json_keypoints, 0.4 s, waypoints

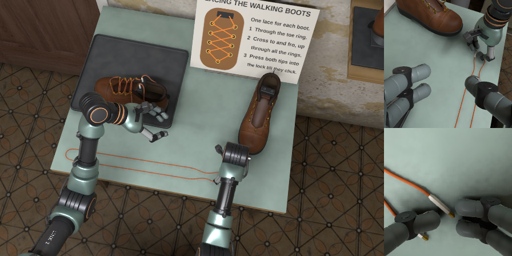R 633 -118 760, 0 0 -100, 86 -50 0, 14, tips 0 -16 129, 12 15 131, -12 15 131. L 635 121 1003, 33 -65 -68, -87 -49 4, 36, tips 0 27 146, 12 -26 147, -12 -26 147. Base. Camera 244 -122 2144, 34 13 -93, 37 -93 1
{"right": {"points": [632.7, -118.0, 880.2, 617.9, -109.3, 760.3, 647.1, -126.3, 760.2], "thumb": [0.0, -16.0, 129.1], "index": [11.5, 14.9, 130.7], "middle": [-11.5, 14.9, 130.8]}, "left": {"points": [595.2, 198.9, 1085.3, 611.1, 107.1, 1004.7, 659.6, 134.5, 1002.3], "thumb": [0.0, 26.8, 145.6], "index": [11.5, -26.1, 146.6], "middle": [-11.5, -25.9, 146.6]}, "base": [0.0, 0.0, 0.000]}

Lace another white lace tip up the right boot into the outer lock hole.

{"right": {"points": [632.5, -117.0, 879.1, 622.1, -110.8, 759.1, 642.7, -122.8, 759.0], "thumb": [0.0, -11.5, 129.1], "index": [11.5, 10.3, 130.6], "middle": [-11.5, 10.3, 130.7]}, "left": {"points": [595.0, 198.7, 1085.5, 611.0, 106.9, 1004.8, 659.4, 134.4, 1002.4], "index": [11.5, -25.9, 146.8], "middle": [-11.5, -26.2, 146.8]}, "base": [0.1, -0.1, 0.001]}
